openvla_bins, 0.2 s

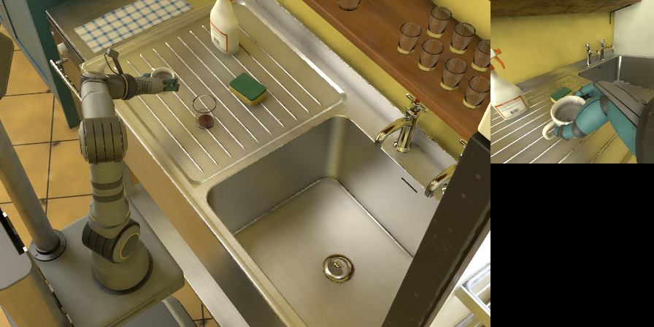R -214 -223 1684, 25 -29 92, 95 26 -18, 49, tips 13 7 105, 17 69 106, 3 70 105. Camera 2275, 1 -59 -81

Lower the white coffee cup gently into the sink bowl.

164 128 120 128 130 131 110 128 128 128 128 128 128 128 128 128
